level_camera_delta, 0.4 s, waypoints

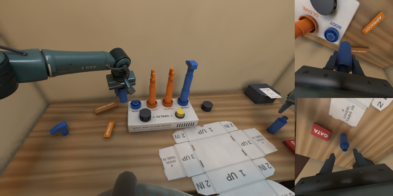R 618 409 367, 18 97 19, -75 1 66, 56. L -120 379 479, -12 94 33, -94 0 -34, 39. Base. Head -8 41. Camera 542, 0 65 76, 100 0 0

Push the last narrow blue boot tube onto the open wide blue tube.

R499500501500500500500 L552512514501527499494 B500500500
